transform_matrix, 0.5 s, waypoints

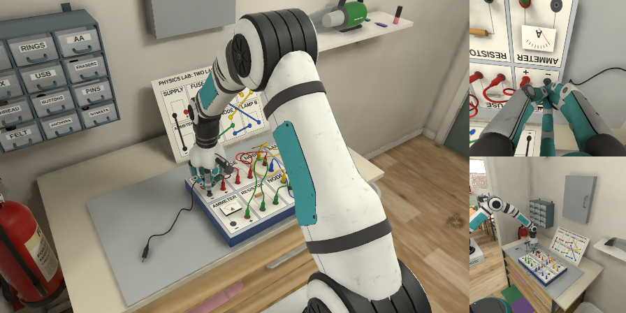R 635 -71 104, 0 0 -100, 72 69 0, 1, tips 0 -8 146, 12 -4 148, 6 7 147, -6 8 147, -12 -4 148. Base. Camera -35 255 811, 66 -41 -63, -52 -85 1
matrix: -0.689 0.725 0.001 0.635 0.725 0.689 0.003 -0.071 0.002 0.002 -1.000 0.104; gripper: 0.001; thumb: 0.000 -0.008 0.146; index: 0.012 -0.004 0.148; middle: 0.006 0.007 0.147; ring: -0.006 0.008 0.147; little: -0.012 -0.004 0.148
base: 0.000 0.000 0.000

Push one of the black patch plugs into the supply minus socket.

matrix: -0.689 0.725 -0.001 0.634 0.725 0.689 0.003 -0.071 0.003 0.001 -1.000 0.099; gripper: 0.000; thumb: 0.000 0.001 0.142; index: 0.006 -0.001 0.145; middle: -0.006 -0.005 0.136; ring: -0.004 0.005 0.146; little: -0.006 -0.002 0.145
